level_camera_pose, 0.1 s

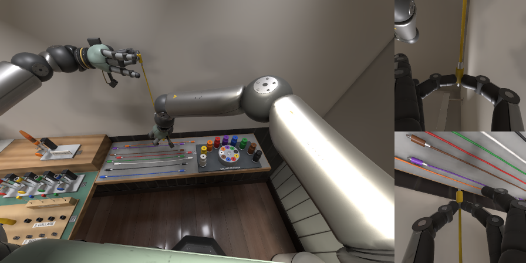R -181 531 472, -26 88 39, -81 1 -58, 2, tips 0 -12 146, 23 41 147, 0 8 147, -23 41 147. L -188 149 478, 100 0 10, -10 0 100, 5, tips 0 10 130, 23 -86 142, 0 -13 131, -23 -78 145. Base. Camera 1513, 0 72 69, 100 0 0
R455633368474588539419501442002t500500500i500500500m500500500r500500500 L453537370600500510490500600005t500500500i500500500m500500500r500500500 B500500500

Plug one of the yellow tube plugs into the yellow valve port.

R455633368474588539419501442000t500511494m500485493 L453537370600500510490500600000t500490493i500498499m500514492
